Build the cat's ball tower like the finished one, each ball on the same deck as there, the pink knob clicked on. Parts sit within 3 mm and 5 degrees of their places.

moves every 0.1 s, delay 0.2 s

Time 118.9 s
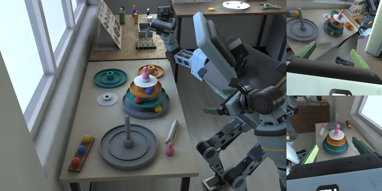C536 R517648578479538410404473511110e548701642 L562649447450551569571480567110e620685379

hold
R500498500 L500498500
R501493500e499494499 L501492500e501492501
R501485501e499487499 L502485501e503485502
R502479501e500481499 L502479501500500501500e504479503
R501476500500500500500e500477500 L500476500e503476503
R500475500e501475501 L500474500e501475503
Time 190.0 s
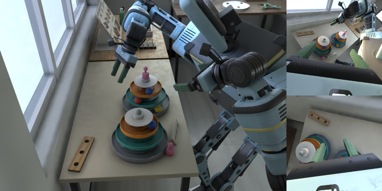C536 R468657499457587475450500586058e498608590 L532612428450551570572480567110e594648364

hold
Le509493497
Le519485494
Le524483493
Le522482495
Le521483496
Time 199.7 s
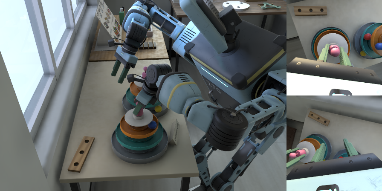C536 R468657499457587475450500586058e498608590 L491674464462591518544500590032e557632392

L500496500500500500522
hold
hold
hold
L502498499
L505490498
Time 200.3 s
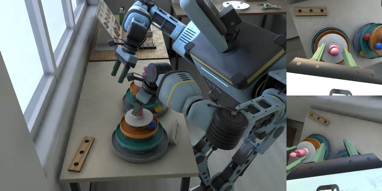C536 R468656499457587475450500586058e498608590 L491672464462591518544500590054e557631392

L509479496500498500500
L514469494501494502500
L520466493501490503500
L525469493501487504500
L530476495501486504500
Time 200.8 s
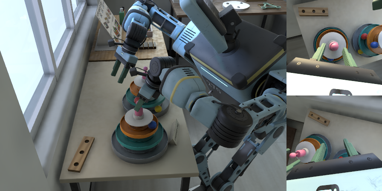C536 R468657499457587475450500586058e498608590 L494664462461590517540500592054e560627390

L535482497501486504500
L533487498501489503500e515484493
L525491499501494501500e512487495
L514496500
L505499500500500500500
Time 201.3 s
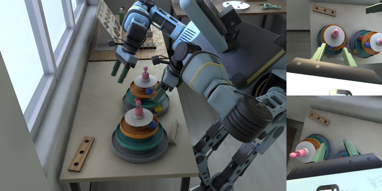C536 R468657499457587475450500586058e498608590 L510652460451587509518500598054e568617385

hold
hold
hold
hold
hold
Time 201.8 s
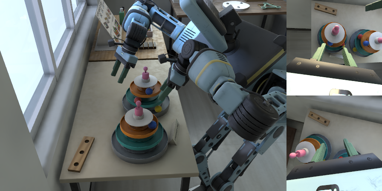C536 R468657499457587475450500586058e498608590 L514650460451587508516500599054e570615384

hold
hold
hold
hold
hold
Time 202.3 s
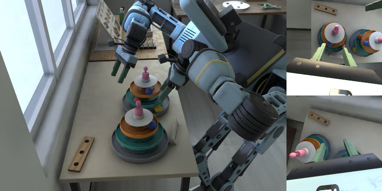C536 R468657499457587475450500586058e498608590 L514651460451587508516500599054e570615384

done
